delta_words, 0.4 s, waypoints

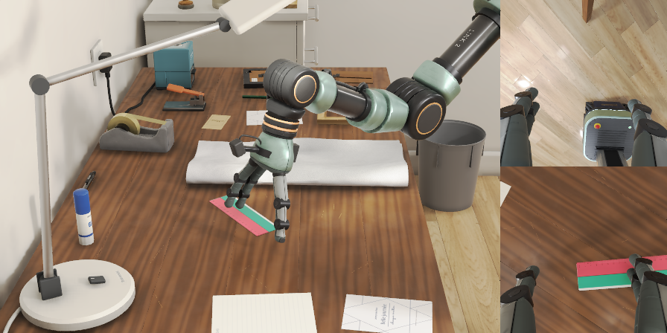R -4 677 1250, -26 95 -18, -51 2 86, 126, tips 0 -75 145, 12 74 147, -12 73 147. L 471 790 913, 0 100 0, -66 0 75, 126, tips 0 75 145, 12 -74 147, -12 -74 147. Camera 1429, -1 42 91, 100 2 0

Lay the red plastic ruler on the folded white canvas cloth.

R left 8 up 12 away 19 tipaway 8 ccw 26 close 26t500516500i500482500m500482499 L right 0 tipaway 0
